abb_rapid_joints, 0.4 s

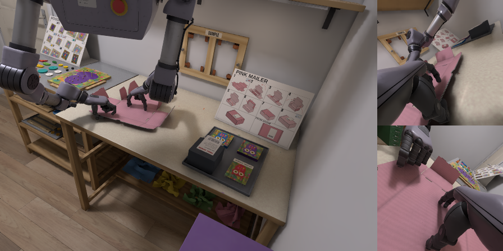R joints -13 -8 85 -148 63 95, 313 -16 16, 1 1 -100, 34 94 1, 85, tips 14 -4 124, 25 96 125, 5 95 124, -11 41 65, -27 37 59. L joints -30 10 81 -98 63 68, 180 104 17, 0 -40 -92, -34 86 -37, 25, tips 16 -19 109, 23 -75 110, 5 -44 74, -11 -40 66, -27 -38 59. Torso joints 692. Base. Camera -785 -241 676, 82 -6 -56, 1 -99 12
T_ROB_R: MoveAbsJ [-13.2,-7.7,85.1,-148.2,63.0,94.8], vmax, fine, tool0;
T_ROB_R: g_MoveTo 84.6;
T_ROB_R: Set_thumb [14.0,-4.2,123.8];
T_ROB_R: Set_index [25.0,95.7,125.5];
T_ROB_R: Set_middle [5.0,95.2,124.2];
T_ROB_R: Set_ring [-11.4,40.6,65.1];
T_ROB_R: Set_little [-27.0,37.4,58.6];
T_ROB_L: MoveAbsJ [-30.0,9.7,81.0,-97.8,62.8,67.7], vmax, fine, tool0;
T_ROB_L: g_MoveTo 25.3;
T_ROB_L: Set_thumb [15.9,-18.7,108.8];
T_ROB_L: Set_index [23.4,-74.5,109.7];
T_ROB_L: Set_middle [5.0,-43.6,74.4];
T_ROB_L: Set_ring [-11.3,-40.0,66.1];
T_ROB_L: Set_little [-27.0,-37.6,59.2];
Set_torso [691.9];
Set_base [0.0,0.0,0.0];

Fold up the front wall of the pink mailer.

T_ROB_R: MoveAbsJ [-13.2,-7.1,82.7,-147.3,61.6,93.4], vmax, fine, tool0;
T_ROB_R: g_MoveTo 81.8;
T_ROB_R: Set_thumb [15.1,-1.5,124.4];
T_ROB_R: Set_index [24.7,94.4,125.5];
T_ROB_R: Set_middle [5.0,95.3,125.5];
T_ROB_R: Set_ring [-11.4,40.6,65.2];
T_ROB_R: Set_little [-27.2,37.3,58.6];
T_ROB_L: MoveAbsJ [-29.4,10.2,88.3,-101.3,64.3,76.5], vmax, fine, tool0;
T_ROB_L: g_MoveTo 25.8;
T_ROB_L: Set_thumb [15.1,-18.3,108.0];
T_ROB_L: Set_index [23.6,-74.6,110.2];
T_ROB_L: Set_middle [5.0,-43.6,74.7];
T_ROB_L: Set_ring [-11.3,-40.1,66.4];
T_ROB_L: Set_little [-27.0,-37.6,59.1];
Set_torso [690.8];
Set_base [-0.1,0.0,0.0];
